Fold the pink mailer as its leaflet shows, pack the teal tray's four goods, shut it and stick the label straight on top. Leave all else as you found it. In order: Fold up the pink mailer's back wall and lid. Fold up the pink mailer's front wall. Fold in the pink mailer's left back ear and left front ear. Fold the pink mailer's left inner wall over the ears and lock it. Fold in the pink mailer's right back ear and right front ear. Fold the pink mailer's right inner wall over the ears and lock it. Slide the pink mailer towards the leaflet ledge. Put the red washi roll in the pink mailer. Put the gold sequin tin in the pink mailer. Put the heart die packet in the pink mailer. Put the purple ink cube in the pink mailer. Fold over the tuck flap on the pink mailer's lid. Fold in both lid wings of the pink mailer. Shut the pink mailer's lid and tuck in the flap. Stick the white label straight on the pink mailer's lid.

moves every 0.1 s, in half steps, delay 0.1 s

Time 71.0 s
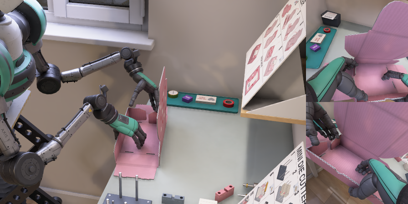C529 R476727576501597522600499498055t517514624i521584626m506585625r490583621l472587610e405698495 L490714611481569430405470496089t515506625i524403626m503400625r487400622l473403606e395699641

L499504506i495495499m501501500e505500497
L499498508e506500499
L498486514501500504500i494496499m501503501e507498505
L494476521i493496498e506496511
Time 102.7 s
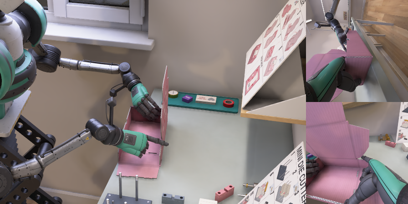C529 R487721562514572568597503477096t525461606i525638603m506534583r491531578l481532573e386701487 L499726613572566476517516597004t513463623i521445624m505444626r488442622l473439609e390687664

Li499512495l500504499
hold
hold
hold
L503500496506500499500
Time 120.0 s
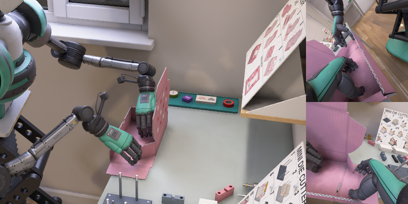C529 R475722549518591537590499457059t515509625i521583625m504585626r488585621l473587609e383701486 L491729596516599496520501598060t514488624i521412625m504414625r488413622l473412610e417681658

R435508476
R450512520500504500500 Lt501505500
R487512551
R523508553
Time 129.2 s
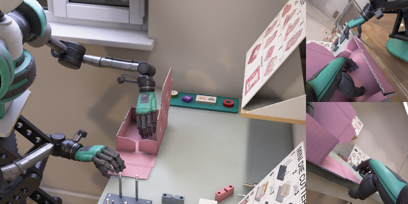C529 R468731536568564465557423471059t515510625i521584626m504584625r488585622l472587609e378701487 L491729596516599496519501598061t514488624i520412625m504413625r488413622l473412610e417681658

R502482502502500500500
R508462499516496503500
R515438497530492503500
R516422501542486503500e499484457
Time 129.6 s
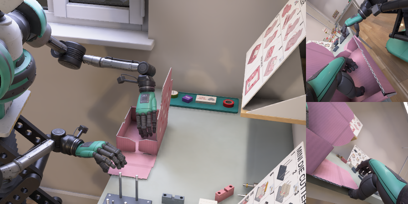C529 R468726536568566468558425468060t515509625i521584626m504584625r488585622l472587609e378701486 L491729596516599496519501598061t514488624i520412625m504413625r488413622l473412610e417681658

R515424509544482506500
R516428523544480506500t501503499
R518436534540480505500
R523444545534480504500
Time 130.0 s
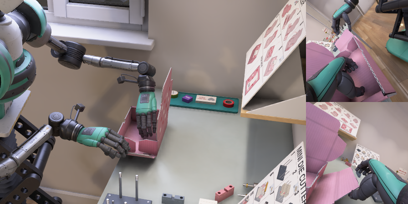C529 R471709540567574500566440454061t514508624i521584626m504584625r488585622l472587609e378698478 L491729596516599496519501598061t514488624i520413625m504413625r488413622l473412610e417681658

R526460551526480503500t501502500
R527492545518480503500
R526524535510478504500e522494488
R527544521504478503500t501501501
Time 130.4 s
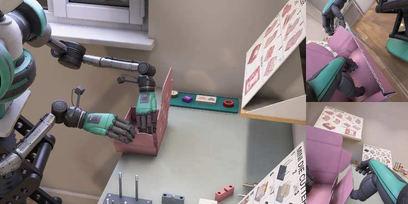C529 R475704549564574522573449455059t515510624i521584626m504584625r488585622l472587609e382698478 L491729596516599496519501598061t514488624i520412625m504413625r488413622l473412610e417681658

R528548513500480500500
R527544511496480501500t502499501
R525536510494482501500
R517522507494488501500t501499500
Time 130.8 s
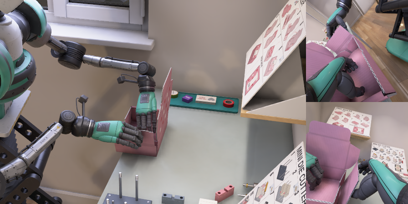C529 R480712552560574529579450465058t515511625i520584625m504584625r488585622l472587609e384697475 L491729596516599496519501598061t514488624i520413625m504413625r488413622l473412610e417681658

Rt499499500i501501500
hold
R502500502
hold
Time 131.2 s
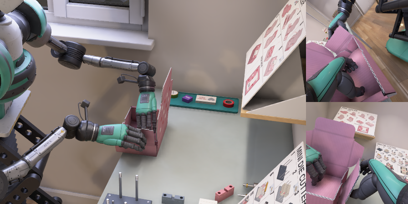C529 R482714553559575531581449470060t515509625i521585625m504584625r488585622l472587609e386696474 L491729596516599496519501598061t514488624i520413625m504413625r488413622l473412610e417681658

Ri501500500
hold
R501500504
hold
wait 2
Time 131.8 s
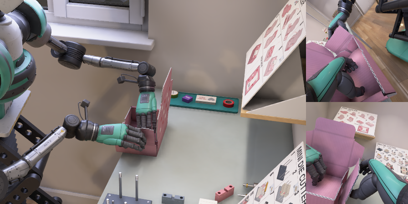C529 R482714553559575531581449470060t515509625i521585625m504584625r488585622l472587609e386696475 L491729596516599496519501598061t514488624i520413625m504413625r488413622l473412610e417681658

R516496515494486501500t500503499i500495500m500495500r500495500l500494500
R527494529488472500500
R531490534482464497500t500504500i500495500m500495500r500495500l500495500
R523494532477460494500t500500501i500499500m500501500r500496500e554472471
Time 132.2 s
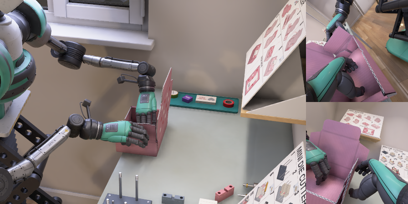C529 R485713558554577534584447486052t515512624i521579625m504579625r488580622l472580609e392694473 L491729596516599496519501598061t514488624i520413625m504413625r488413622l473412610e417681658

R516498527471448491500t500509500i500496500m500498500
R512504524465436490500t501519497i501491499m500495499
R510510524461428489500t502528494i501485498m500491499
R510512524461424489500t500495500i501501500m500500501
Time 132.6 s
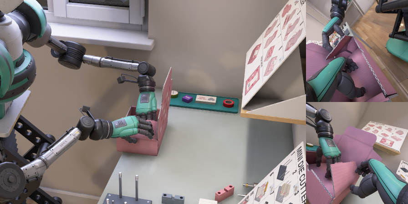C529 R487713562548580535578443525035t515526623i520575625m504576625r488578622l472580609e401687466 L491729596516599496519501598062t514491624i520415625m504413625r488413622l473412610e417681658

R508514522459424489500t501486502i501505501m500503501
R509518520455426490500t502483502i501508501e609382482
R507518516451432487500t502490501e605378502
R506514511452440485500t500499500e596380519
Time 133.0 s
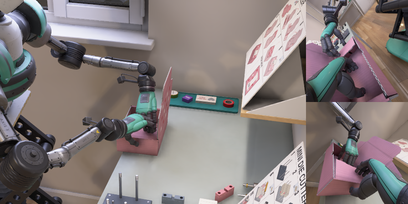C529 R488716566537587532547453574049t515514624i521579626m504577625r488578622l472580609e419668459 L491729597516599496519501598062t514491624i520415625m504413625r488413622l473412610e417681658

R505514509452452482500t500503500e578400530
R503514507456464482500e559424535
R501510504471480489500i500499500e532456524
Ri500498500e514480511
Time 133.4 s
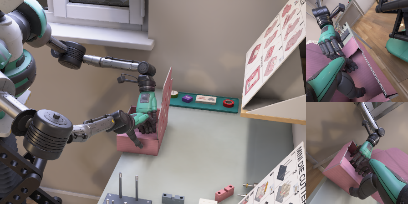C529 R488719567541590516516475596049t515515625i521580626m504577625r488578622l472580609e435649464 L491729597516599496519501598062t515491624i520415625m504413625r488413622l473412610e417681658

R500504500498500500500t500501500
Ri500497500
Ri501496500
hold
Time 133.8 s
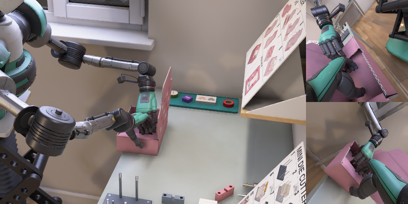C529 R488719567541590515515477596048t516516625i521580626m504577625r488578622l472580609e436647465 L491729597516599496519501598062t515491624i520415625m504413625r488413622l473412610e417681658

R502504502498498502500t499505500i500499500m500495500r500495500l500495500
R505506505495494505500i500501500
R509508506491494507500t500505500m500495500r500495500l500495500
R512510502486500508500t500501500i500499500m501500500
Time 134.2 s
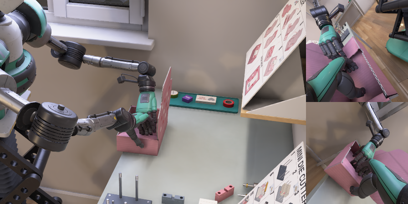C529 R489720567539591514513479597044t515518625i521580626m504573625r488573622l472575609e438645466 L491729597516599496519501598062t514491624i520416625m504413625r488413622l473412610e417681658

R510516500483504507500t500508499i500495500m500499500
R509518497483506507500
R505518495485506505500t501508498m500497499r500499500l500499500
R505516493489506504500t501507499i500496499m500496499r500498500l500498500
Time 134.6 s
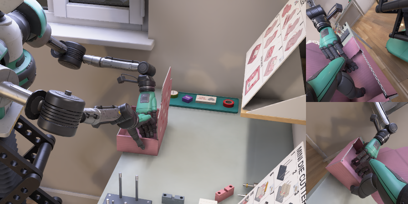C529 R490722566535593502516491598038t515522624i521577626m504573625r488571622l472573609e442639472 L491729597516599496519501598062t514491624i520416625m504413625r488413622l473412610e417681658

R505516493491504503500m500496499
R503516492i500497500m500496500r500498500l500498500
R501514492498500500500t500504500i500497500m500496500
R501510492502500498500t500504500i500496500m500496500r500498500l500498500
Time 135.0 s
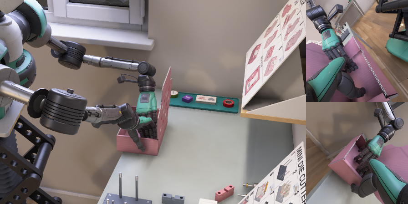C529 R490725565535594498518495598031t515526624i521574625m504570625r488569622l472571609e443639473 L491729597516599496519501598062t514491624i520415625m504413625r488413622l473412610e417681658

R500506490506498499500t500505499m500497500r500498500l500498500
R500506488508498499500t500506499i500496500m500496500r500497500l500497500
R500504490506498499500t501507498i500495499
R501502494t501506499i500495499m500495499r500498500l501497500
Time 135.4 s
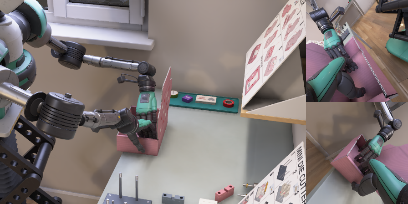C529 R489726563536593503516490598022t516533623i521571625m504569625r488566622l472568609e441641470 L491729597516599496519501598062t514491624i520415625m504413625r488413622l473412610e417681658

R501502496t500506499i500494499m500494499r500498499
Rt500507498i499494499m500493498r500497499
Rt500508498i499493499l500499500
Rt501510497i500492498m500493498l500498500
